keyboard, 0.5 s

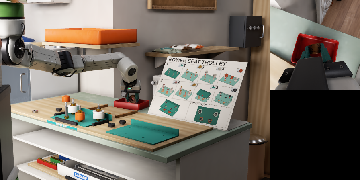R -13 406 2041, 9 79 61, 99 0 -15, 38. Base. Camera 449, 0 17 98, 100 0 0

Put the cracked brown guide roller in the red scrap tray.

> f12 z12
